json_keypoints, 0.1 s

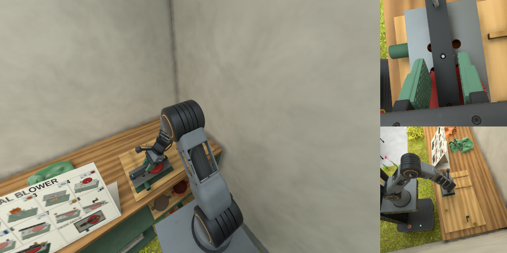R 449 143 104, -8 67 -74, 99 13 1, 35. Base. Camera 12 125 737, 64 -37 -67, -50 -87 0
{"arm": {"points": [458.2, 62.3, 192.9, 422.0, 139.2, 103.8, 476.4, 146.1, 104.5]}, "base": [0.0, 0.0, 0.000]}

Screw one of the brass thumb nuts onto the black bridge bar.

{"arm": {"points": [458.9, 61.7, 199.9, 422.4, 138.4, 110.8, 476.7, 145.6, 111.5]}}
